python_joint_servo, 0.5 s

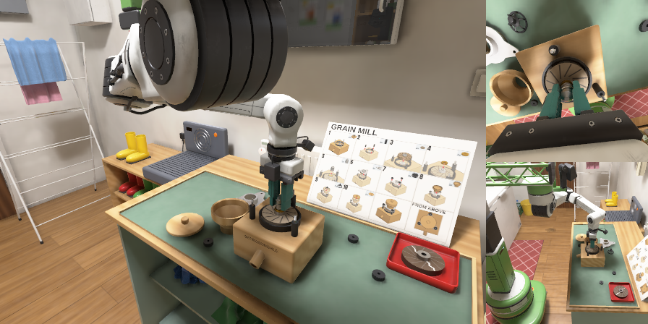R joints -77 82 107 122 -73 -79 140, 667 96 161, 0 0 -100, -12 -99 0, 25. Torso joints 426. Camera 149 -194 516, 73 57 -38, 61 -79 -3
arm.servo_j([-1.351, 1.436, 1.869, 2.124, -1.281, -1.380, 2.439])
arm.gripper.move(0.025)
torso.move(0.426)

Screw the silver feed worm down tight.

arm.servo_j([-1.353, 1.431, 1.866, 2.124, -1.276, -1.384, 2.403])
arm.gripper.move(0.040)
